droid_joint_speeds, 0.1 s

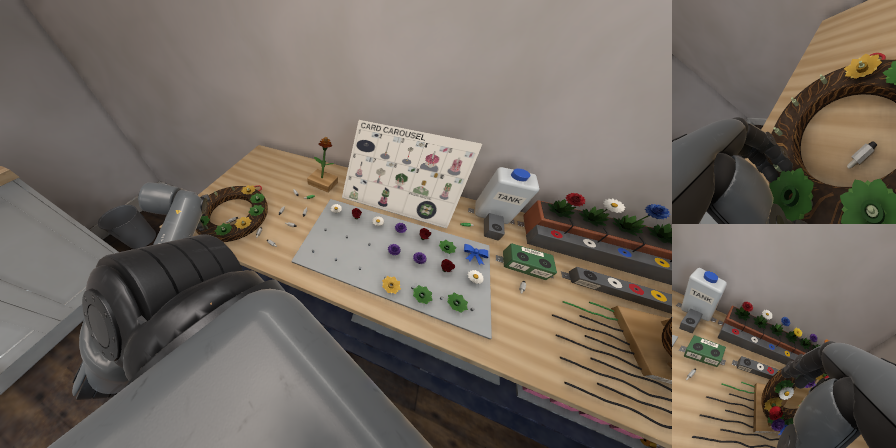R joints 30 79 2 127 74 -93 43, 520 -312 419, 0 0 -100, 100 0 0, 96, tips 17 -13 122, 29 106 123, 6 107 125, -18 107 121. L joints -36 23 51 105 25 -65 30, 131 736 75, 0 0 -100, -30 -96 0, 50, tips 17 -13 123, 26 -79 125, 6 -79 124, -13 -41 61. Torso joints 718. Base. Head 45 50. Camera 105 54 649, 46 46 -77, 71 -71 0

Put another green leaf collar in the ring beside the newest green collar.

[0.00, 0.00, 0.00, 0.00, 0.00, 0.00, 0.00, 0.00, 0.000, 0.000, 0.000, 0.000, 0.000, 0.000, 0.000, 0.000, 0.000, 0.000, 0.000, 0.000, 0.05, -0.05, -0.07, -0.13, -0.08, 0.14, -0.01, 0.63, 0.000, 0.000, 0.000, 0.000, 0.000, 0.000, 0.000, 0.000, 0.000, 0.000, 0.000, 0.000, 0.000, 0.000, 0.000, 0.00, 0.00, 0.00]
